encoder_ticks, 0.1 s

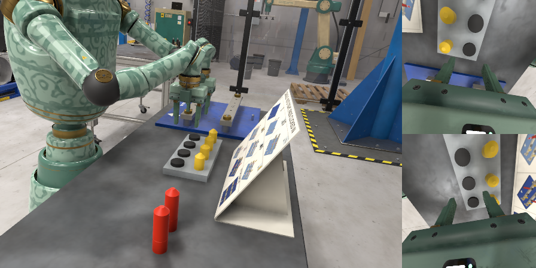R joints 63 19 -58 94 107 -137 22, 493 -89 141, 0 0 -100, 100 0 0, 58. L joints 64 15 -59 91 106 -137 23, 494 62 141, 0 0 -100, -100 0 0, 58. Torso joints 288. Base. Camera 707 -970 464, -17 91 -37, 97 22 9
2763,2262,1386,3119,3264,491,2296,58,2771,2214,1377,3085,3252,486,2310,58,288,0,0,2048

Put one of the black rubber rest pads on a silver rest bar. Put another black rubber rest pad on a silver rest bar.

2748,2258,1391,3112,3240,501,2279,58,2756,2210,1382,3078,3228,496,2293,58,288,0,0,2048
